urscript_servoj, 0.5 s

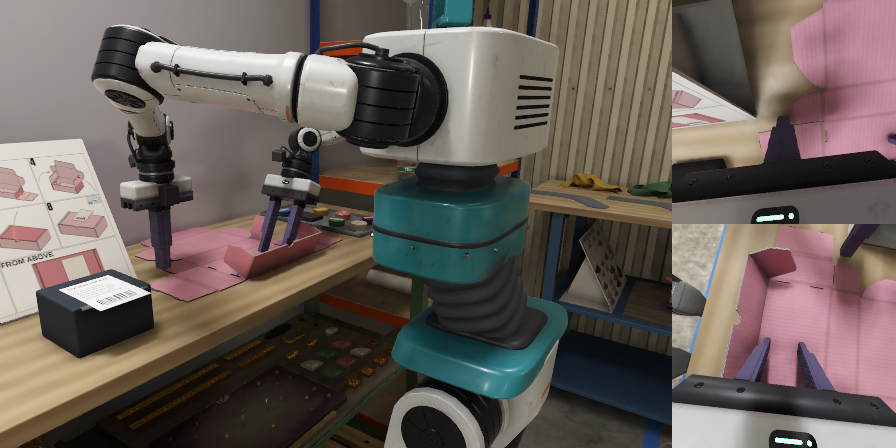R joints 87 30 -104 95 99 -52 -32, 460 -16 19, -1 43 -90, 100 2 0, 50. L joints 99 27 -119 73 105 -70 42, 557 200 29, 0 1 -100, 2 -100 -1, 0. Torso joints 387. Base. Camera -267 742 361, 57 -78 -26, -80 -59 1
servoj([1.5159, 0.5310, -1.8151, 1.6620, 1.7314, -0.9161, -0.5505]) # right
rq_move(155) # right
servoj([1.7277, 0.4786, -2.0699, 1.2740, 1.8402, -1.2159, 0.7292]) # left
rq_move(255) # left
set_torso([0.387])
set_base([0.000, 0.000, 0.0000])

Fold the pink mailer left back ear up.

servoj([1.4972, 0.5180, -1.8279, 1.6426, 1.7191, -0.9056, -0.5535]) # right
servoj([1.7190, 0.4729, -2.0677, 1.2529, 1.8433, -1.2179, 0.7138]) # left
set_base([0.000, 0.000, 0.0001])
